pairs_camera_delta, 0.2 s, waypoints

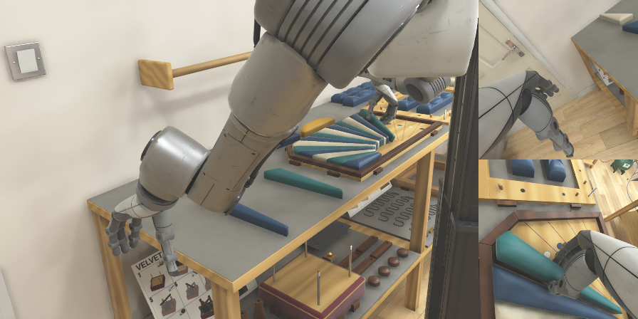R 531 -155 1736, -36 86 35, 93 32 17, 32, tips 14 23 134, 25 72 135, 6 72 136, -11 71 132. L -151 163 768, 6 92 38, 78 19 -60, 104, tips 9 10 133, 25 -112 135, 6 -113 135, -11 -113 131. Base. Camera 1403, -7 -92 -38

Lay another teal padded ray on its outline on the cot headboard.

R: position x=-1 y=-1 z=+0 rotation rx=+0.1 ry=-0.1 rz=+0.3 grip=+1 thumb thumb_x=+0 thumb_y=+0 thumb_z=+0 index index_x=-1 index_y=+1 index_z=+0 middle middle_x=+0 middle_y=+1 middle_z=+0 ring ring_x=+0 ring_y=+1 ring_z=-1 | L: position x=+0 y=+0 z=+0 rotation rx=+0.1 ry=+0.0 rz=+0.0
